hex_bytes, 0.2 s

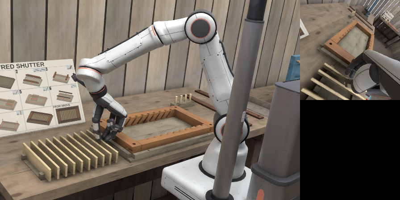R -114 655 1394, -13 99 -11, 76 17 62, 13, tips 22 50 176, 34 83 179, 9 84 178, -14 57 94, -30 55 85. Base. Camera 725, 4 33 94, 99 -11 0

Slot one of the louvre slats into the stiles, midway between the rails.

804827865800800800E7D800800800800800800800800800800800800800800800800800800
